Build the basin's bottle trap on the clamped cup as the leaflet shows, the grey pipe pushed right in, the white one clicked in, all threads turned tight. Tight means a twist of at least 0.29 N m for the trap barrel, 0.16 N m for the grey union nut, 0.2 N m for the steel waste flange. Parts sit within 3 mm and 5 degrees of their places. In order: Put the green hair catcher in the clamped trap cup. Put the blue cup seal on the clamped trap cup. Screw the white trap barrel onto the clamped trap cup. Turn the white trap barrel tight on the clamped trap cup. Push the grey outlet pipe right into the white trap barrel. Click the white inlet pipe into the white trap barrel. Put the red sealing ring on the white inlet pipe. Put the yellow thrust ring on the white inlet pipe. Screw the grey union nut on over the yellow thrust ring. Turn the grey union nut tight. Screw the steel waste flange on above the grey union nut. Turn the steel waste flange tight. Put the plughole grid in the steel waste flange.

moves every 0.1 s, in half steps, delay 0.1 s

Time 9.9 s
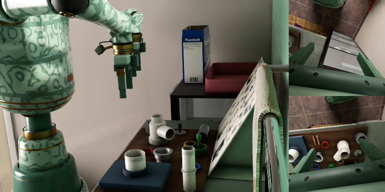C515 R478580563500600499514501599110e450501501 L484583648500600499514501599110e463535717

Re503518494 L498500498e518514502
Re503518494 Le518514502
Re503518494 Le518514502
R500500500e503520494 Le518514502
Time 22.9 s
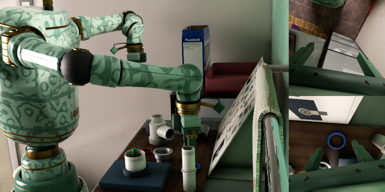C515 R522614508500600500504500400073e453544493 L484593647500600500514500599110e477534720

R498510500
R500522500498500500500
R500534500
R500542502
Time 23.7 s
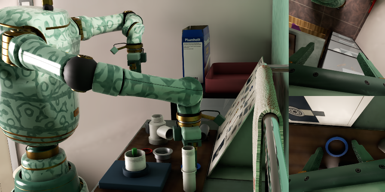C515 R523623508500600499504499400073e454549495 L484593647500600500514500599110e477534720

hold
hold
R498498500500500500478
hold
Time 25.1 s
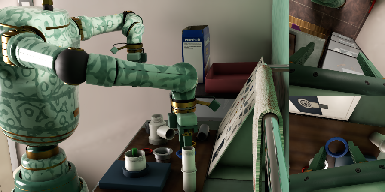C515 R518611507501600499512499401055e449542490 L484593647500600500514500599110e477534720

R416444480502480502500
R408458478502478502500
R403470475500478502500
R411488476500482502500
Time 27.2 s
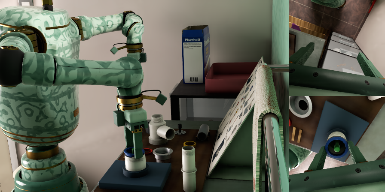C515 R484606498501600500538499407055e416538474 L484593647500600500514500599110e477534720

hold
hold
hold
hold
R500494500
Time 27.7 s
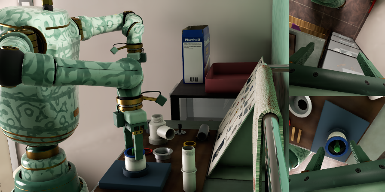C515 R483606498501600500538499407065e416538474 L484593647500600500514500599110e477534720

R500492500
R500488500
R500484500
R500486500
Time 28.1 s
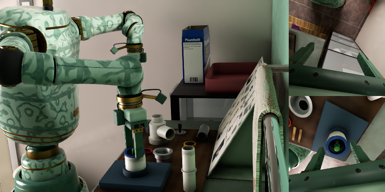C515 R484605498501600500538499407065e416537474 L484593647500600500514500599110e477534720

R500490500
hold
hold
R498500502500500500475
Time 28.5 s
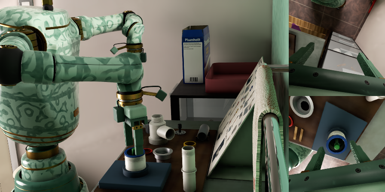C515 R484603498501600500538499407065e416537474 L484593647500600500514500599110e477534720

hold
R500498500
hold
hold
R498502500
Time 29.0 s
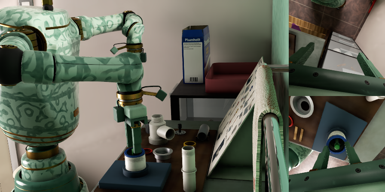C515 R484603498501600500538499408040e416537474 L484593647500600500514500599110e477534720

R498504500
R498508500
R500510500
R500512500
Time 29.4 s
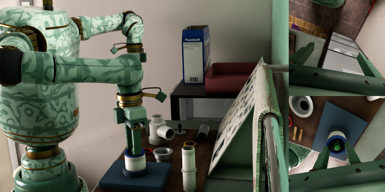C515 R483604498501600500538499407040e416537474 L484593647500600500514500599110e477534720

R500514500
R500514500
R500514498
hold
hold
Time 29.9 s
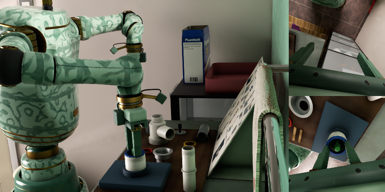C515 R484605498501600500538499407040e416538474 L484593648500600500514500599110e477534720

R500502498
R500486498
R500452500
R498422504500498500500
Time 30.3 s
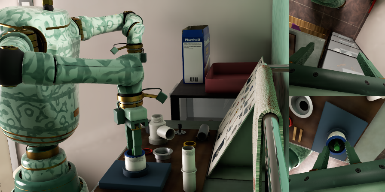C515 R484603498500600500538500407040e416537474 L484593647500600500514500599110e477534720

R501414516500484500500
R509424533500464500500e516470505
R517450559500436500500e541470512
R521476580498412500500
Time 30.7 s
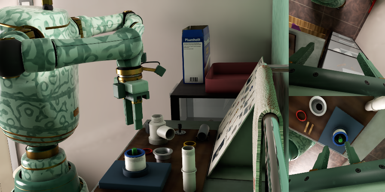C515 R485586503501600500555499416040e417533474 L484593647500600500514500599110e477534720

R525496592498398502500
R527504598500392502518
R527508600502392500500
R527510600502392500500
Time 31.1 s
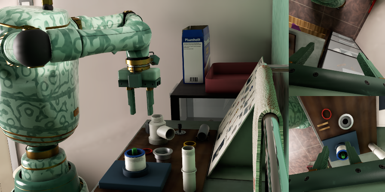C515 R490586522500600499597499477056e430529479 L484593647500600500514500599110e477534720

R527514600500394500500
R527516600500392500500
R525518598502392500500
R525522594502396500500
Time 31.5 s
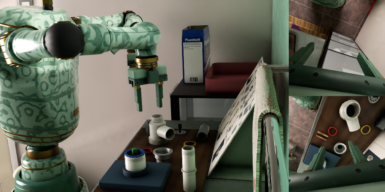C515 R496589544500600499585500553058e446526489 L484593647500600500514500599110e477534720

R524526586502412500500
R521530576502430500500
R513524553502458500500
R507518530500482498500
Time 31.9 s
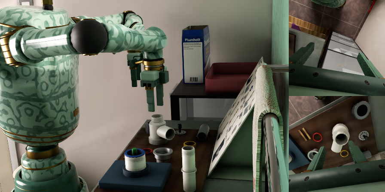C515 R501595562500600499538501592058e461527503 L484593648500600500514500599110e477534720

R503508512500494498500
hold
hold
hold
hold
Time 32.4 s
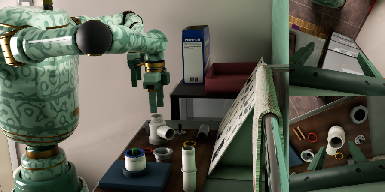C515 R502596563501600499536501593058e462528504 L484593647500600500514500599110e477534720

hold
hold
R498500498
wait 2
R500498500
R500500500
R498508500
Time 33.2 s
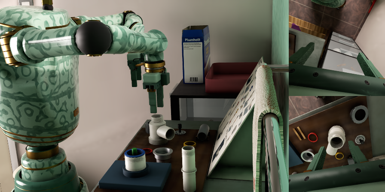C515 R502596563501600499536500593058e462528504 L484593647500600500514500599110e477534720

R498520500
R498536500
R498544500
R498536500502500500500
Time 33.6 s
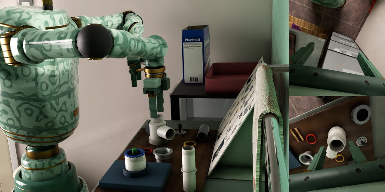C515 R502602563501600499536501593058e462530504 L484593647500600500514500599110e477534720

R498520500
R498508498
hold
hold
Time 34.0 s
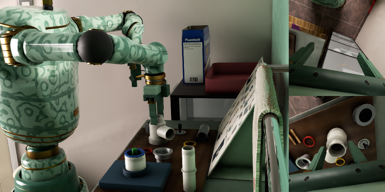C515 R502606563501600500536500593058e463534504 L484593647500600500514500599110e477534720

R500498500
R500498500500500500473
hold
hold
hold
